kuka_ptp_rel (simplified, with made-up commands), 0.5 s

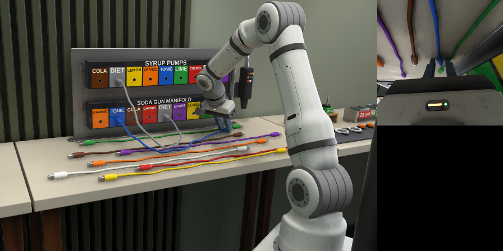R joints 29 24 102 -38 48 91, 502 -361 18, -5 -50 -87, 100 -9 -1, 24. Torso joints 278. Base. Camera -145 845 421, 53 -80 -28, -82 -57 5

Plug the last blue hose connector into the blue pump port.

PTP_REL {A1 0.10, A2 0.12, A3 -0.14, A4 0.48, A5 -0.10, A6 -0.37}
GRIP(0.3)
